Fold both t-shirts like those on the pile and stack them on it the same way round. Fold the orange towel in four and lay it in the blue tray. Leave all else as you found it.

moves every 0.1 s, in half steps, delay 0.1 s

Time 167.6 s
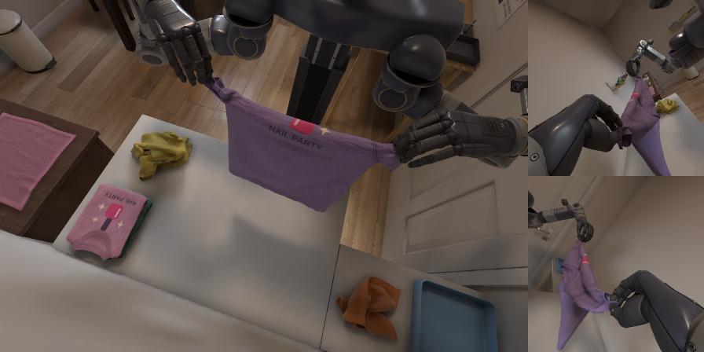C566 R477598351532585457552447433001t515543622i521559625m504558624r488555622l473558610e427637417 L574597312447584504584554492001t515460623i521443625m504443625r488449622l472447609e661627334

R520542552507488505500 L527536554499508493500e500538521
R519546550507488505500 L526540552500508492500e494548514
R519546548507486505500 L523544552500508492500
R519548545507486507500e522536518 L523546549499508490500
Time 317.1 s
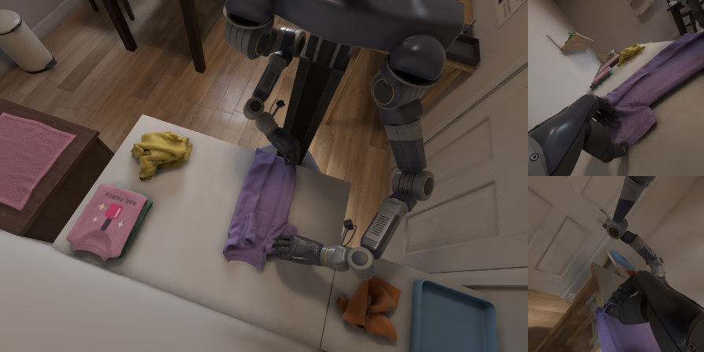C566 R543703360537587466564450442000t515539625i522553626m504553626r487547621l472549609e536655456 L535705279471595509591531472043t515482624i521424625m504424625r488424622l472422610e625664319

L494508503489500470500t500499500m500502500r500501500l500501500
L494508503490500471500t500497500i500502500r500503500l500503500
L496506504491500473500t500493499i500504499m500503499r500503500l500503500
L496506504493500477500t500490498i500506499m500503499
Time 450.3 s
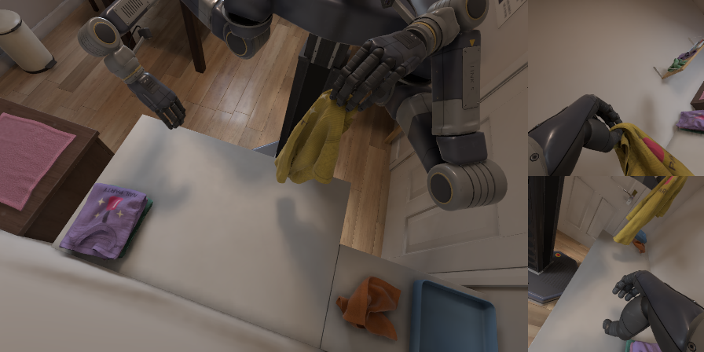C566 R441653366500600500588500453050t515514624i521579625m504579625r487580622l472581609e436601449 L539582325446574460560567544001t514458622i521442625m504442624r487446622l472444609e603602294

hold
hold
hold
hold
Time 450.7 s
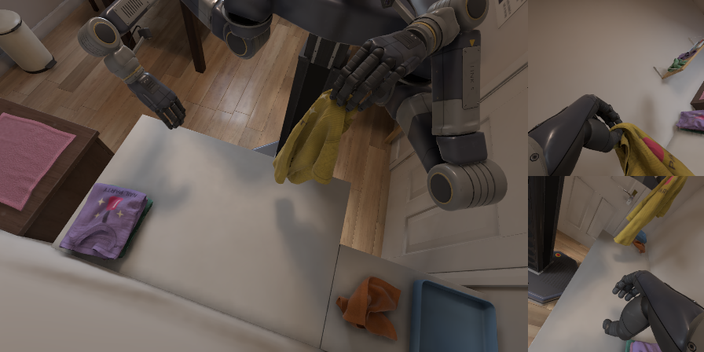C566 R441653366500600500588500453050t515514624i521579625m504579625r487580622l472581609e436601449 L539582325446574460560567544001t514458622i521442625m504442624r487446622l472444609e603602294

hold
hold
hold
hold
hold
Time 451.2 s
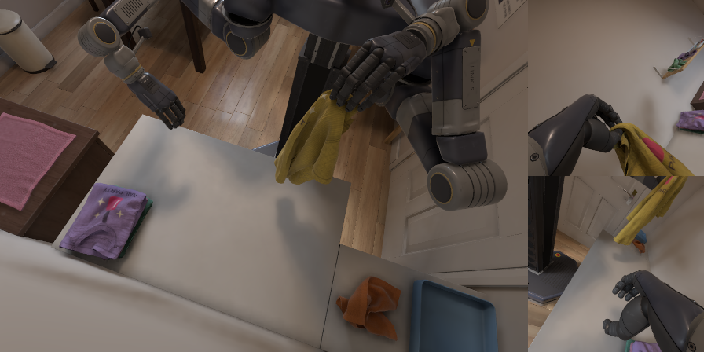C566 R441653366500600500588500453050t515514624i521579625m504579625r487580622l472581609e436601449 L539582325446574460560567544001t514458622i521442625m504442624r487446622l472444609e603602294

hold
hold
hold
R506502500500504500500 L507512475501500499500e538540497
R507506499500508500500 L508528449503502497500e575576505
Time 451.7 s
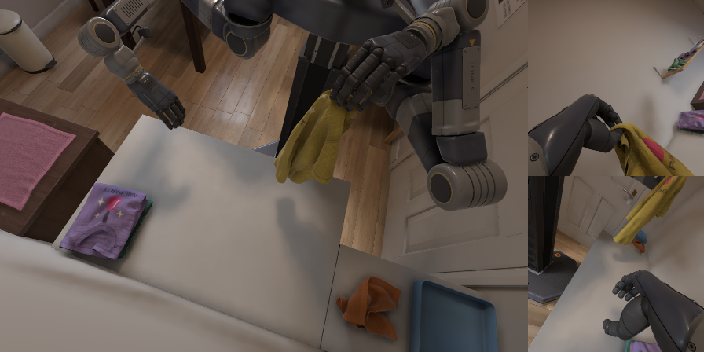C566 R441653366500600500588500452050t515514624i521579625m504579625r487580622l472581609e436601449 L539582325446574460560567544001t514458622i521442625m504442624r487446622l472444609e606605294

R509508498500510500500e503502503 L513542443503502497500e587586515
R509506498500510500500 L512548451503500494500e581580521
R507506499499510501500 L511556468505498493500e554570521
R507510499499510501500 L511564482505496493500e527566518
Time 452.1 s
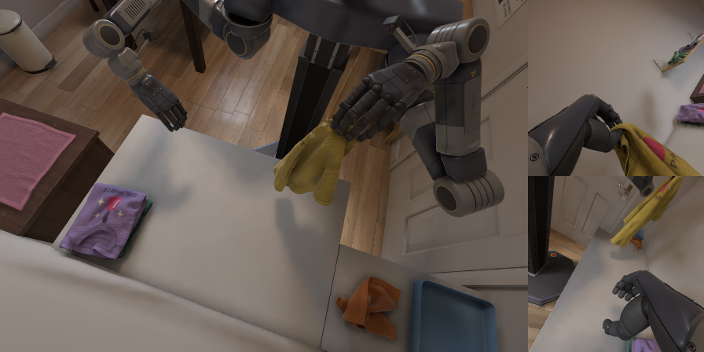C566 R443655365500600500584500446050t515514624i521579625m504579625r487580622l472581609e437600451 L541592313449578463562563546001t514458622i521442625m504442624r487446622l472444609e621622298

R506510497500510500500 L505568487505494493500e515562516
R504508496500510500500 L498566489506492495500
R507508496500510500500 L489566488506488495500
R509508495500510500500 L482566489504486496500
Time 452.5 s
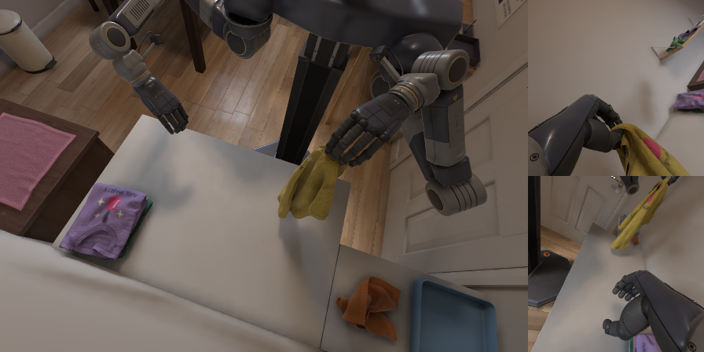C566 R444657365500600500580500440050t515514624i521579625m504579625r487580622l472581609e438601452 L542607310455581463563558552001t514458622i521442625m504442624r487446622l472444609e623634301

R507508496500510500500 L475562493504484496500
R507510496500510500500 L469560493503484494500
R507510496500508500500 L465560494503484494500e471504489
R509510495500508500500 L464560493504484496500e466506490
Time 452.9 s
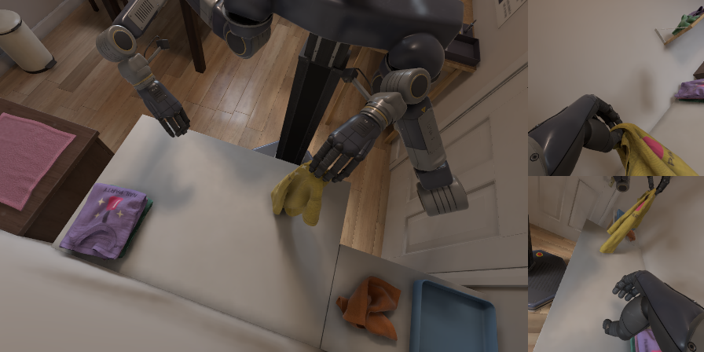C566 R445659363500600501575501434050t515514624i521579625m504579625r487580622l472581609e438602452 L536621307462584461558554561001t514458622i521442625m504442624r487446622l472444609e618638300

R507508493497510500500 L465558491503484497500e464510493
R507508493497510500500 L465558491503484497500e461512493
R509510495500510500500 L466560490503484497500e462512497
R509510495500510500500 L468560489503482497500
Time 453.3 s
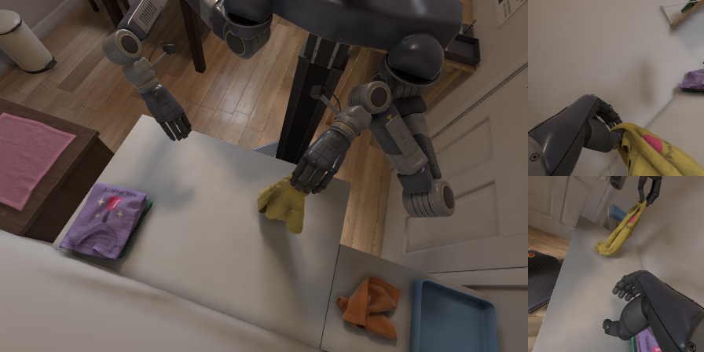C566 R446662362500600500570500429050t515514624i521579625m504579625r487580622l472581609e439602453 L527635305469586460552551569001t514458622i521442625m504442624r487446622l472444609e610640299

R509510492500510500500 L468560489503482497500
R509510492500510500500 L469562490504482499500
R507510493500510500500 L471562489504482499500
R510510493499510501500 L469560487504480499500
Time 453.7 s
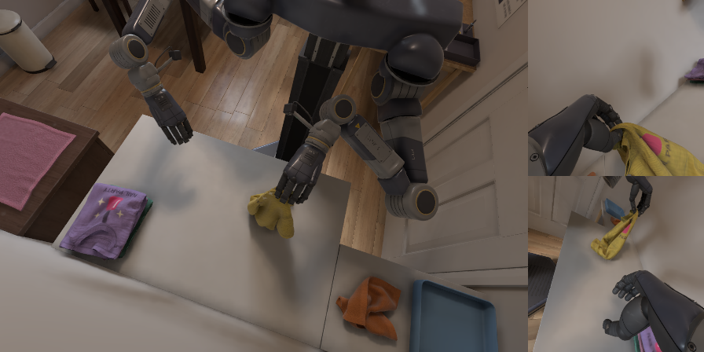C566 R448664360500600500564500424050t515514624i521579625m504579625r487580622l472581609e438602453 L520649302476588459543548577001t514458622i521442625m504442624r487446622l472444609e601646300

R510510493499510501500 L469560487504480499500
R509510492500510500500e497492494 L468560486503482497500
R509510489500510500500e495490491 L468560483503482497500
R508510488500508500500e493494493 L468558480504482499500
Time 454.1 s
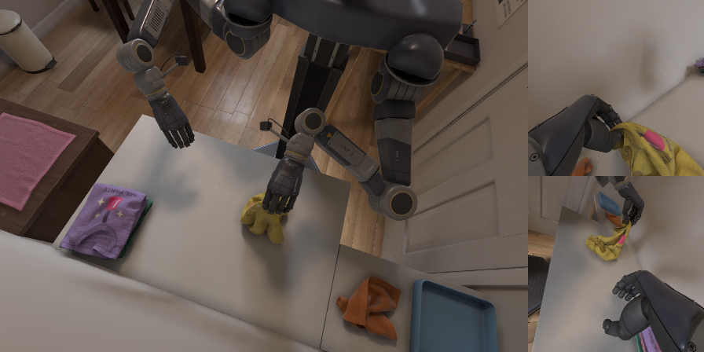C566 R449667358500600500558500419050t515514624i521579625m504579625r487580622l472581609e438601452 L513662299484589458532545583001t514458622i521442625m504442624r487446622l472444609e593651302

R506510486500508500500 L468558480504482499500
R508510485500510500500 L468556477504480499500
R508510485499510501500 L467554473503482500500
R508512482499510501500 L465552470503484500500
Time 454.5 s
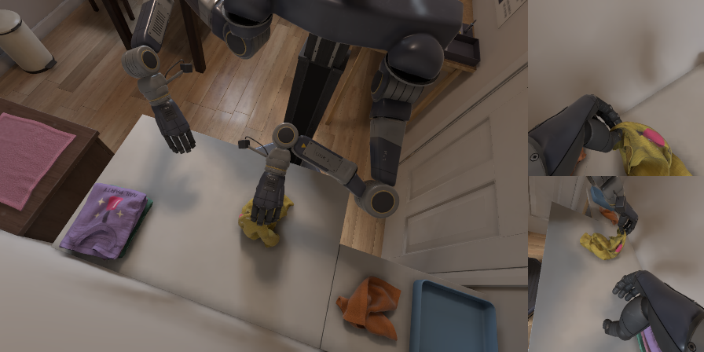C566 R450669354500600500553500415050t515514624i521579625m504579625r487580622l472581609e437600450 L506675293491591459520542589001t514458622i521442625m504442624r487446622l472444609e585656306

R508512482500510500500 L465550467503484500500
R507512480500510500500 L466548466503484500500
R507512480500510500500 L466546463503484500500e461500511
R508510479500510500500 L465542459501484501500e457494509
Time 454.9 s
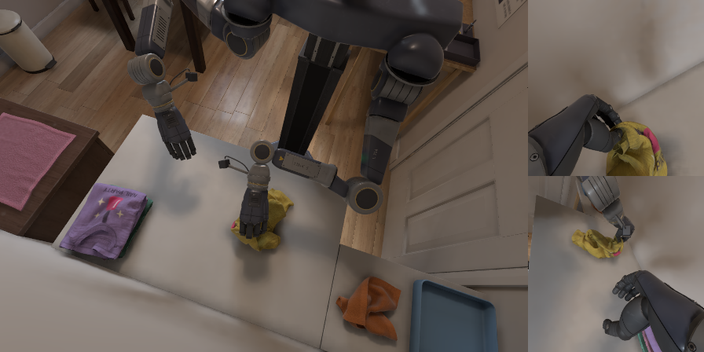C566 R451672350500600500546500411050t515514624i521579625m504579625r487580622l472581609e434599445 L498687286497592461509539591001t514458622i521442625m504442624r487446622l472444609e576657309

R507510478499508501500 L467538455501484501500e456492511
R507510478499508501500 L468536450503484500500
R505512479500510500500 L470530446503486500500
R505512479500510500500 L471524445501490501500
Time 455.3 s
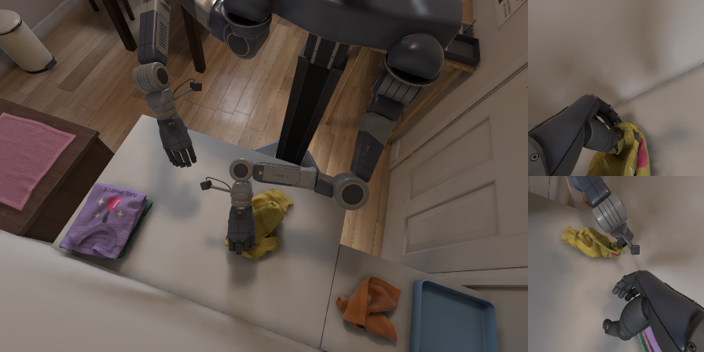C566 R452675345500600500540500408050t515514624i521579625m504579625r487580622l472581609e431597439 L490696275502593462498538593001t514458622i521442625m504442624r487446622l472444609e566655311

R505510479500508500500 L473520441500494503500
R505510479499508501500 L473518438499496501500
R505512479499508501500e489500473 L473512438499494501500
R507510480500508500500e489506473 L474508442499494501500
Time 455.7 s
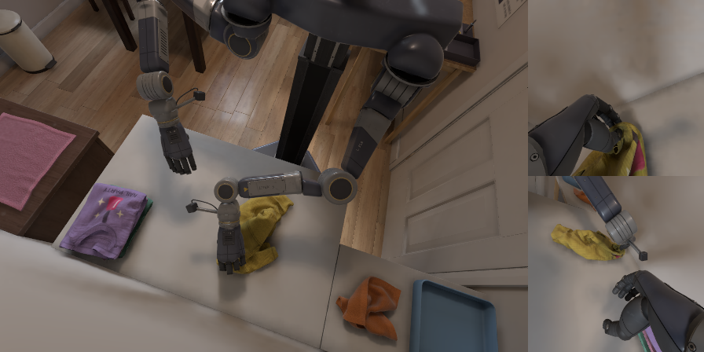C566 R453678340500600500534500406050t515514624i521579625m504579625r487580622l472581609e429595433 L484701262503593463493537592001t514458622i521442625m504442624r487446622l472444609e557652314

R505504487e492506483 L485504462
hold
R504498502
L504496502500500500500
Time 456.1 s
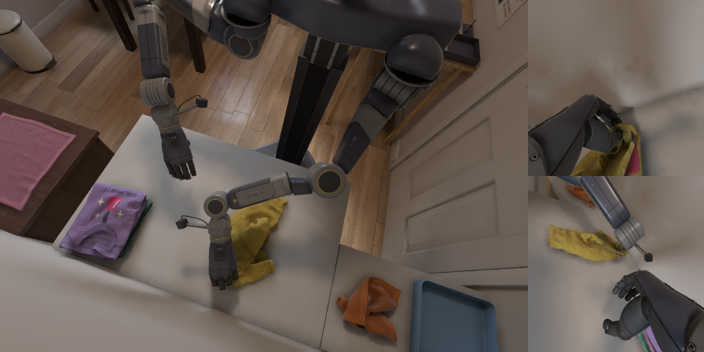C566 R453679338500600500531500405050t515514624i521579625m504579625r487580622l472581609e428596431 L481702255504593463490538592001t514458622i521442625m504442624r487446622l472444609e553649315

L504498502
hold
Lt502497499i500503499m500501500r500498500l500498500
Lt501505501i500499500m500498500r500494500l500494500
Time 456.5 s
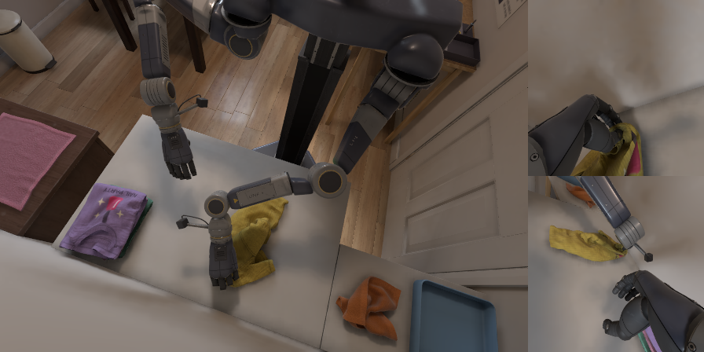C566 R453679338500600500531500405050t515514624i521579625m504579625r487580622l472581609e428596431 L481702255504593463491537592001t514458622i521442625m504442625r487446622l472444609e553649315

Lt501510502i500496500m500496500r500492500l500493500
Lt501510502i500495500m500496500r500493500l500493500
Li500497501m500497501l500496500
Lt500506501i500495501m500496501r500495500l500495500
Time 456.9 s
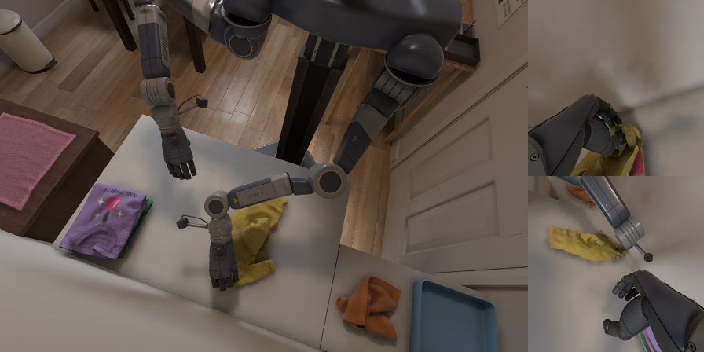C566 R453679338500600500531500405050t515514624i521579625m504579625r487580622l472581609e428596431 L481702255504593463491537592015t515468624i521438625m504438625r487437622l472435609e553649315

Lm500496500l500496500
Lm500497500
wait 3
Lt500503500i500497500m500497500r500497500l500497500
Lt500505500i500496500m500496500r500496500l500496500
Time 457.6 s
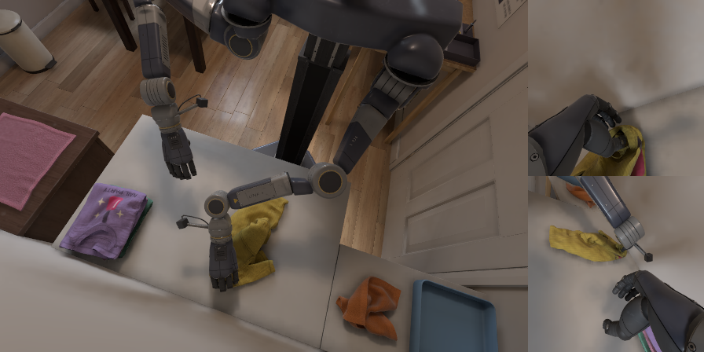C566 R453679338500600500531500405050t515514624i521579625m504579625r487580622l472581609e428596431 L481702255504593463491537592024t515473625i521433626m504433625r487433622l472431609e553649315

Lm500496500
Lr500498500
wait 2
L503492500500502500500t500502500i500498500m500499500r500498500l500498500
L511462501506512500500
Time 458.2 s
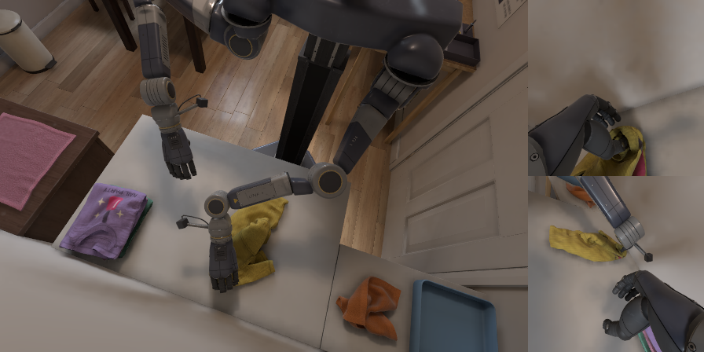C566 R453679338500600500531500405050t515514624i521579625m504579625r487580622l472581609e428596431 L481702255504593463491537592032t515477625i521430626m504429625r487429622l472428609e554649315

L521432500511522501500t500503500i500498500m500498500r500498500l500497500e563490450
L533434497513528499500e579490450
L540452499511532498500i500498500m500498500r500498500l500498500e583498460
L548464499509534498500
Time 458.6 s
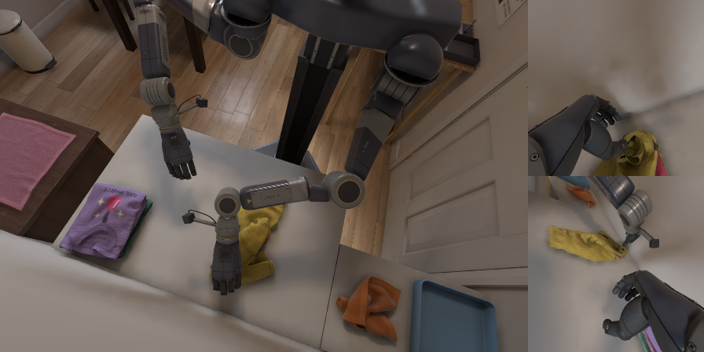C566 R454679338500600500531500405050t515514624i521579625m504579625r487580622l472581609e428596431 L486690255498595470507530595037t514479625i521428626m504427625r487427622l472425609e570648305

L554470500509534498500t501502500i500498500m500498500r500498500l500498500
L561474501509534498500
L565478503509534498500t500502500i500498500m500498500r500499500
L569482502509534498500e592500494
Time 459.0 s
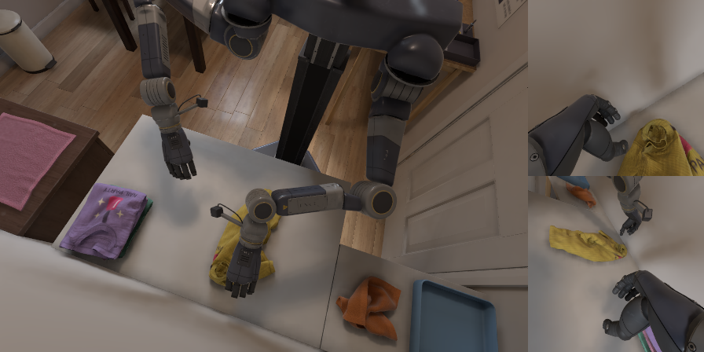C566 R453679338500600500531500405050t515514624i521579625m504579625r487580622l472581609e428596431 L497684256493597477532524592041t515481625i521425626m504425625r487425622l472423609e590651302

L571484500507534496500t500502500i500498500m500498500r500498500l501498500e591494498
L572486502509534495500m500499500e587494507
L572490502510534496500t500502500m500499500l500498500e583494511
L569494502509534498500e577492513
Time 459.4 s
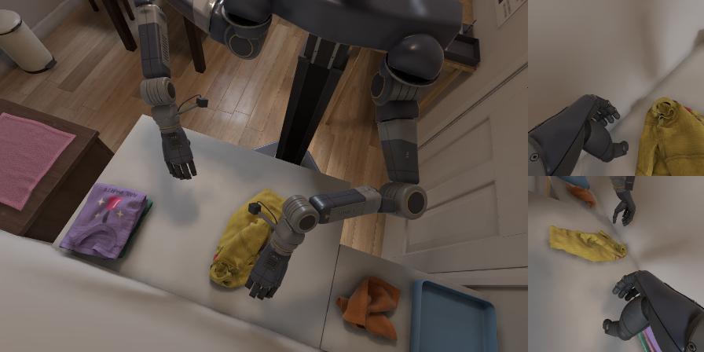C566 R454679338500600500531500405050t515514624i521579625m504579625r487580622l472581609e428596431 L512681256491598485555517582044t515483625i521423626m504423625r487423622l473421609e610650303

L566496504507534496500e570488515
L563498507506534495500
L565500509505536493500
L565498509506536492500
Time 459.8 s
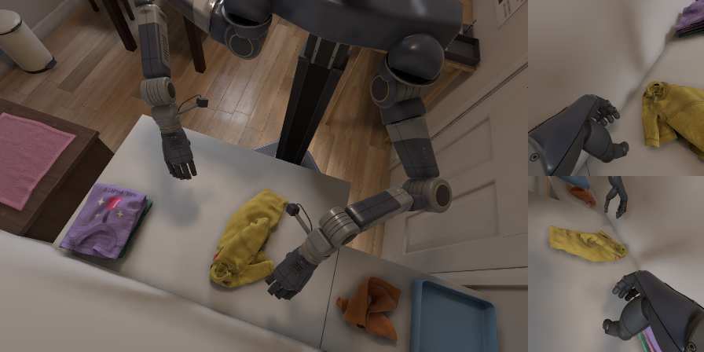C566 R454679338500600500531500405050t515514624i521579625m504579625r487580622l472581609e428596431 L527680258491599492575512565045t515484625i521423626m504423625r487423622l472420609e624647307

L563498510506534492500
L565500511505534493500
L560500513505532493500
L538498509503520497500
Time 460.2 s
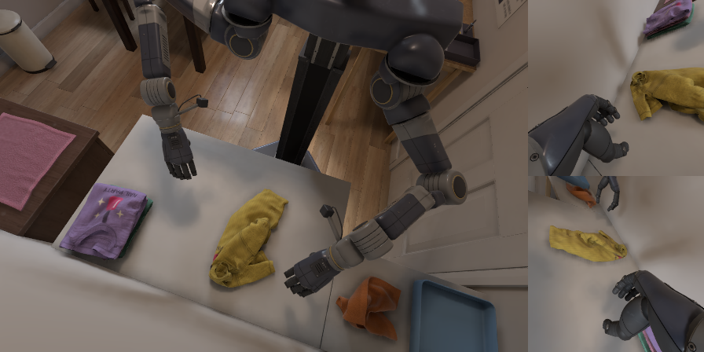C566 R454679338500600500531500405050t515514624i521579625m504579625r487580622l472581609e428596431 L541680260495600497589505544046t515484625i521423626m504423625r487423622l472420609e633646311

L513498505501508499500
hold
hold
hold
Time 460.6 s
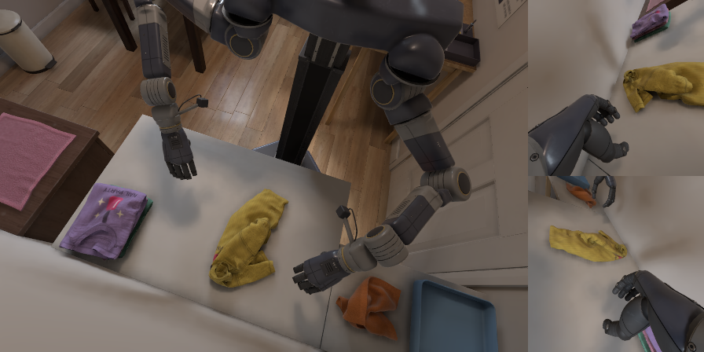C566 R454679338500600500531500405050t515514624i521579625m504579625r487580622l472581609e428596431 L544680261496600499592504538046t515484625i521423626m504423625r487423622l472420609e633646312

hold
R527498473504488504500t500499500i500502500m500501500r500501500l500502500 L504498496
R552500444508476506500t500498500i500503500m500502500r500502500l500503500e472514410 L508498490500502500500
R563500432511470506500e474522388 L509500486500504500500
